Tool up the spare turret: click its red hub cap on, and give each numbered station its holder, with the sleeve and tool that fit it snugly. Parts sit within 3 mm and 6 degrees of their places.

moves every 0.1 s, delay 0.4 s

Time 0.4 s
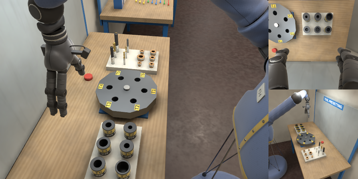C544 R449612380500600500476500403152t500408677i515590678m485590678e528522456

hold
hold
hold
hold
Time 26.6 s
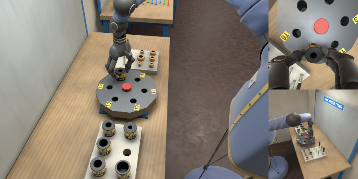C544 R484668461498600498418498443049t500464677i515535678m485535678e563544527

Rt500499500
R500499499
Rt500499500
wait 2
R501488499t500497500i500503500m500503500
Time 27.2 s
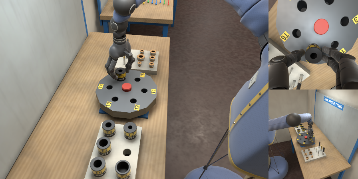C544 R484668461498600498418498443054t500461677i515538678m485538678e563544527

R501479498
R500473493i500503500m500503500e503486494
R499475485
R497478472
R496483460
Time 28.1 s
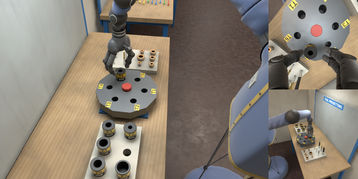C544 R483656453498600498418497443061t500458677i515541678m485541678e561537521

R495498444e471501467
R494499445e472502465
R494500445e473503464
R494501445e473504463
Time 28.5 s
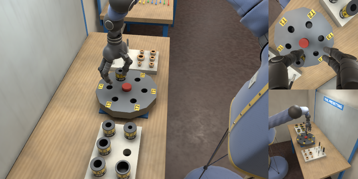C544 R480654431498600499418498443061t500458677i515541678m485541678e549534506

R495501444e474504462
R495502445e476505461
R495502445e477506460
R494502445e478507459
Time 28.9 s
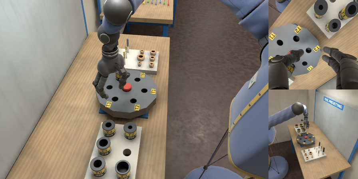C544 R477654408499600499418498443061t500458677i515541678m485541678e537534490

R494503445e479507457
R494504445e480509456
R495505445e482509455
R495506446e483510455
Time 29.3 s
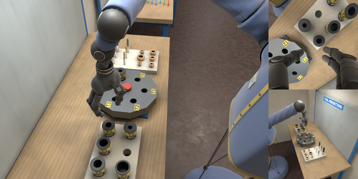C544 R474655386499600499418498443061t500458677i515541678m485541678e528535472

R495507447e485511455
R495508450e487512457
R496511458e489514463
R497512466e490514470
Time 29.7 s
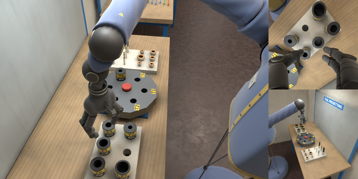C544 R471657363499600499418499443061t500458677i515541678m485541678e520538452

R499513479e492513483
R500512490e495510494
R500508498
R501503500
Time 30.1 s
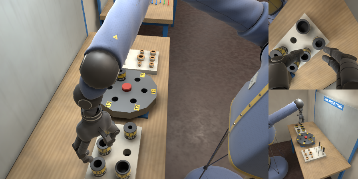C544 R469661344499600499418499443061t500458677i515541678m485541678e515542436

hold
hold
hold
hold
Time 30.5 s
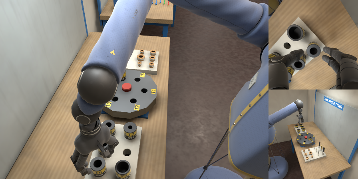C544 R468666340498600499418498443061t500458677i515541678m485541678e514545433

hold
R501499500
R501499501
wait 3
R500502499
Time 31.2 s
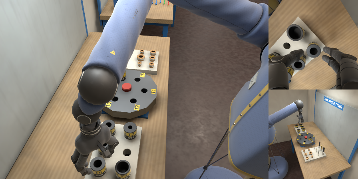C544 R468666340498600499418498443061t500458677i515541678m485541678e514545434

R500506499
R501510499
R501511500
R501511500
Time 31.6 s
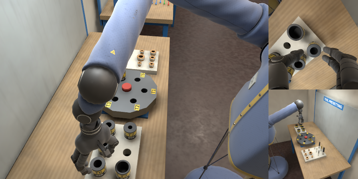C544 R468667340498600499418498443061t500458677i515541678m485541678e514545434

R501511500t500504500i500496500m500496500
R501508499t500505500i500495500m500495500
R501505499t500505500i500495500m500495500
Rt500505500i500495500m500495500
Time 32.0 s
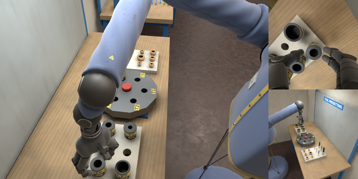C544 R468671340498600499418498443061t500458677i515541678m485541678e513549434

R501500500t500505500i500495500m500495500
Rt500505500i500495500m500495500
Rt500505499i500497499m500497499
Rt500514496i500490497m500490497
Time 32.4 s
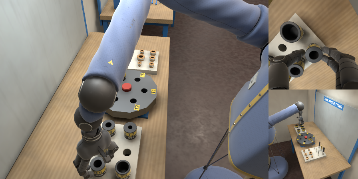C544 R468674340498600499418498443050t500463677i515536678m485536678e512551434

Rt500522492i500483495m500483495
Rt500524492i500481495m500481495
Rt500525492i500480495m500481495
Rt500524492
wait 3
R501488500
R501477500e505487500
R501463500e509478501
R502452502e511474503
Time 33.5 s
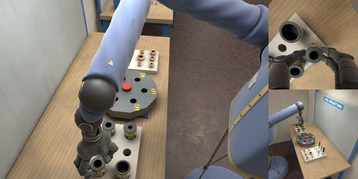C544 R468675340498600499418498443044t500467676i515533678m485533678e512551434

R504449508e513473509
R506453516e514475516
R509461527e515478526
R512466537e516480535
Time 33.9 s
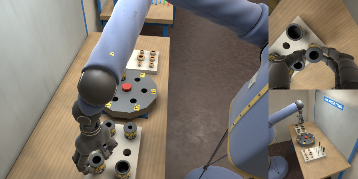C544 R468662340498600499418498443044t500467676i515534678m485533678e515543435

R515474546e516484543
R516480550e517487547
R517486551e518491547
R517489551e519494547
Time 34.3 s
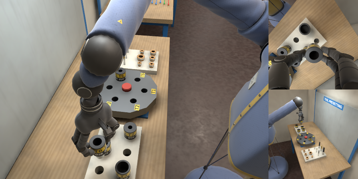C544 R471646351498600499418497443044t500467676i515534678m485533678e522533446

R517493551e520496547
R517495552e521498546
R517497552e522500545
R517498551e523501544
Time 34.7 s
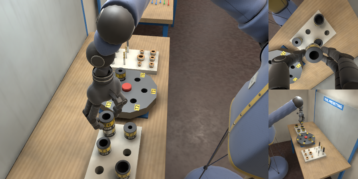C544 R478641372498600498418497443044t500467676i515533678m485533678e530528467

R516499551e524502543
R516500551e525503542
R517501551e528504542
R517501551e529506541
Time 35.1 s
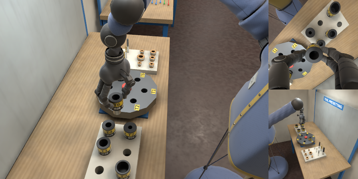C544 R485641394498600498418497443044t500467676i515533678m485533678e540528487

R517502551e530507540
R517502551e531507538
R517503551e533508537
R516504551e538499531
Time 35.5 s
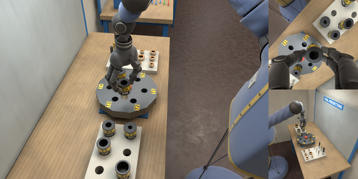C544 R492643416498600498418497443044t500467676i515533678m485533678e552530505

R516506549e538493524
R515506546e534499523
R514508539e527509524
R511510531501500500500e519512520
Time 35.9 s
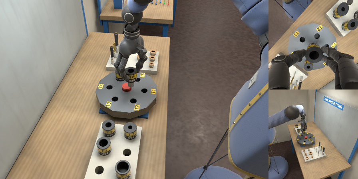C544 R499646439498600498418497443044t500467676i515534678m485533678e566531521

R506511518e509510512
R503509507e502508506
R501504501e499506503
R501499499e500503502
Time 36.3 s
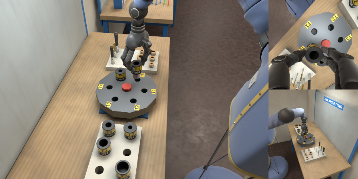C544 R505651456498600498418497443044t500467676i515533678m485533678e579533531

Re501502502
hold
R501496499
hold
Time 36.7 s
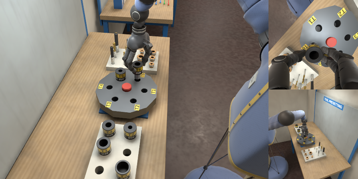C544 R505655458498600499418498443044t500467676i515533678m485533678e579535532

hold
hold
hold
R500495497
hold
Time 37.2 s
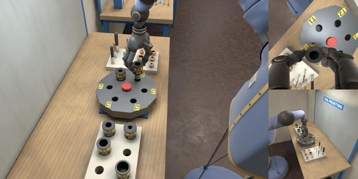C544 R505655458498600499418498443044t500467676i515533678m485533678e579535532

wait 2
R502501499499500500500
R502505499
R501506499499500500500
R500504499e500505503
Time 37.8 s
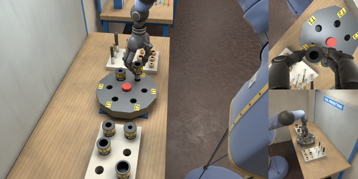C544 R505655458498600499418498443044t500467676i515533678m485533678e578535532

R501504499e500504502
R501505498e499506502
R501508498e498508503
R501510499e497509503
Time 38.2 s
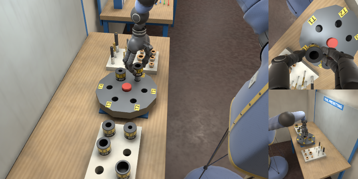C544 R505659458499600497418497443044t500467676i515533678m485533678e578538533

R501510499e496509503
R501509499500500501500e497509503
R501506499e499507503
R501503498e499505502
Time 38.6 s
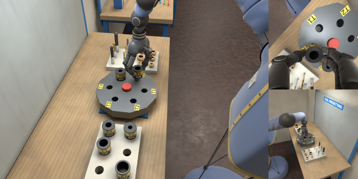C544 R506663458498600497418497443044t500467676i515533678m485533678e576540534

Re499503501
hold
hold
R501500499t500512497i500490498m500490498
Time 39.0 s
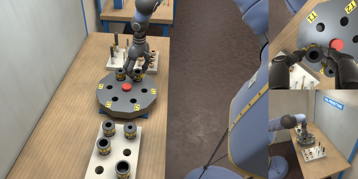C544 R506668458498600497418497443044t500467676i515533678m485533678e575543534

Rt500501500i500499500m500499500
Rt500498500i500501500m500501500
Rt500497500i500503500m500503500
Rt500497500i500503500m500504500
Rt500497500i500503500
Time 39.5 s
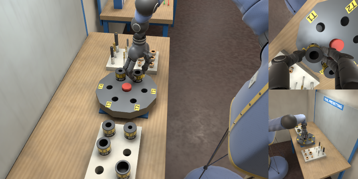C544 R506668458498600497418497443045t500466676i515534678m485533678e575543534

hold
Rt500498500
hold
hold
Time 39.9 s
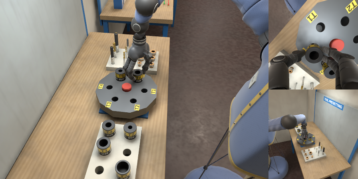C544 R506669458498600497418497443053t500462676i515537678m485537678e575543534

R500488499t500497500i500503500m500503500
R500478498
R498472492t500497500e505485494
R496474484e497484488
R491478471e485485481
R487483459e475488475
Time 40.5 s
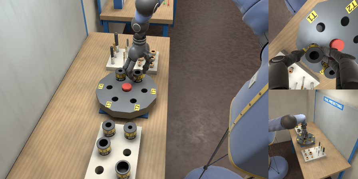C544 R505666458498600497418497443058t500459676i515540678m485539678e576541534

R483488450e466491469
R482492447e463494466
R482496446500500500500e462497464
R483498446e463499463
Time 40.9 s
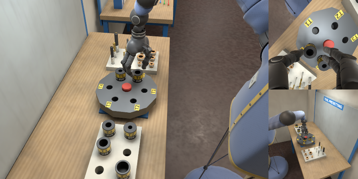C544 R503656450498600497418497443061t500457676i515541678m485541678e571534526

R483500445e464501462
R483500445e466502461
R483501445e467503459
R483502446e468504458
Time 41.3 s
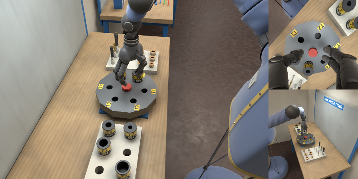C544 R495654428498600498418498443061t500457676i515541678m485541678e554531510

R482503446e469506458
R482504447e471507456
R483505446500500501500e473508455
R484506446e474510454
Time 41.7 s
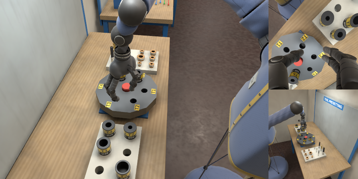C544 R487654406499600498418498443061t500457676i515541678m485541678e540531491

R484507447e476511455
R484509451e478512456
R487511458e482513462
R490513466
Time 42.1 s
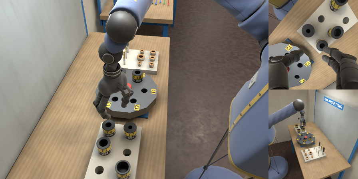C544 R479657384499600499418498443061t500457676i515541678m485541678e528533471

R494514479
R497513490
R499508497
R501504499500500500500
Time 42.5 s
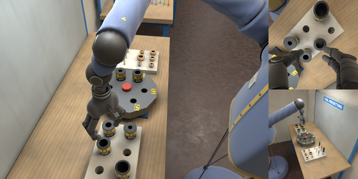C544 R473661365499600499417498444061t500457676i515541678m485541678e521538455

hold
hold
hold
hold
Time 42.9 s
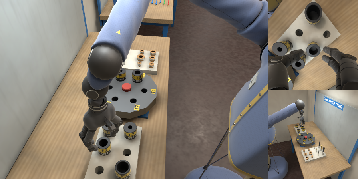C544 R471666361498600499418498444061t500457676i515541678m485541678e518541452

hold
R501499500
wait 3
R500503499
R500506499
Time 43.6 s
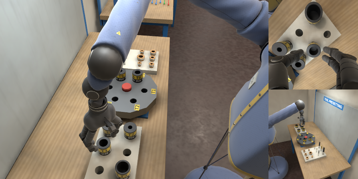C544 R471666361498600499418498444061t500457676i515541678m485541678e519541453

R500510499
R501511499
R501512499
R501511499t500504500i500496500m500496500e497506498
R501508499t500505500i500495500m500495500
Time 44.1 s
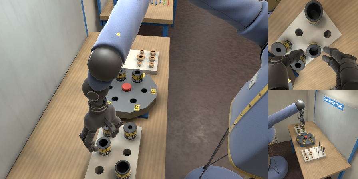C544 R471668361498600499418498444061t500457676i515541678m485541678e518543452

R501505499i500495500m500495500
Rt500505500i500495500m500495500
Rt500505500i500494500m500495500
Rt500505500i500499500m500495500
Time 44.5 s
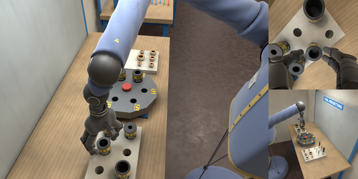C544 R471673361499600499418498443058t500459676i515539678m485539678e516545452

Rt500501500i500499500m500499500
Rt500509498i500492498m500493498
Rt500518495i500484496m500486496
Rt500524492i500479494m500480494
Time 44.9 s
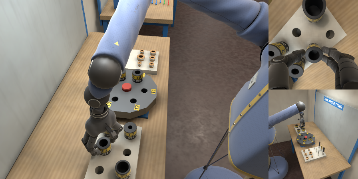C544 R471674361498600499418498443048t500465677i515535679m485535678e516546452

Rm500481495
Rt500524492i500479494m500480495
hold
R501497499
R501489499
R501478499
R501465499
R502454501e512476503
R505451507e516472508
